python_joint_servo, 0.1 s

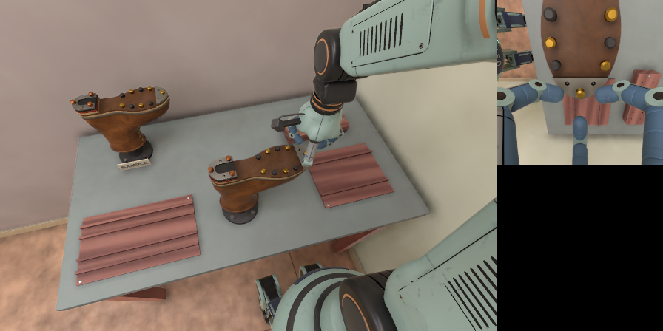R joints 4 -4 129 1 47 25, 316 -23 270, 0 1 -100, 86 -50 0, 40, tips 0 -29 133, 24 14 133, -24 14 133. Torso joints 270. Base. Head -14 60. Camera 38 194 747, 49 -12 -86, -24 -97 0
arm.servo_j([0.077, -0.068, 2.247, 0.022, 0.823, 0.434])
arm.gripper.move(0.040)
arm.move_thumb(0.000, -0.029, 0.133)
arm.move_index(0.024, 0.014, 0.133)
arm.move_middle(-0.024, 0.014, 0.133)
torso.move(0.270)
base.move(0.000, 0.000, 0.000)
head.move(-0.246, 1.044)

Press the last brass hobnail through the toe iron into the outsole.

arm.servo_j([0.076, -0.101, 2.180, 0.020, 0.923, 0.438])
arm.gripper.move(0.045)
arm.move_thumb(0.000, -0.030, 0.132)
arm.move_index(0.026, 0.015, 0.133)
arm.move_middle(-0.026, 0.015, 0.133)
